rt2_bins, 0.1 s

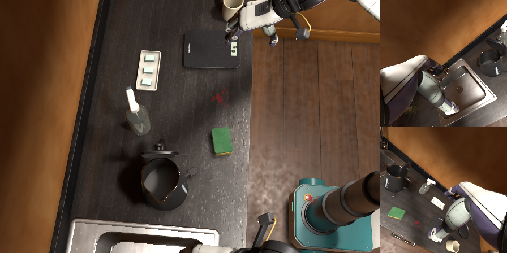R 511 -250 493, 0 0 -100, 100 0 0, 93, tips 15 -10 122, 21 103 119, 4 105 123, -13 105 119, -28 101 98. L 581 287 496, 0 0 -100, -100 0 0, 93, tips 15 10 122, 21 -103 119, 4 -105 123, -13 -106 119, -28 -101 98. Camera 602 314 1370, 5 -34 -94, -100 -8 -2

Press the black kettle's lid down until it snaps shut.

0 128 128 128 128 128 128 0 128 128 128 128 128 128 128 128 128 128 128 128 128 128 128 128 128 128 128 128 128 0 128 128 128 128 128 128 128 128 128 128 128 128 128 128 128
